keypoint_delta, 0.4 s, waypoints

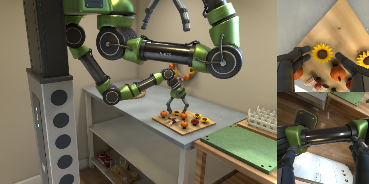R 86 21 807, -1 100 1, 90 1 -44, 126, tips 0 -75 146, 12 74 147, -12 74 147. L 237 531 1333, 0 100 0, 96 0 -26, 60, tips 0 40 146, 12 -38 147, -12 -38 147. Base. Camera 1371, 0 30 96, 100 -1 0

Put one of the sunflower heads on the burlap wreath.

R499500500500500500501499502 L498499502490500502513501496t500493500i500506500m500506500 B499500500
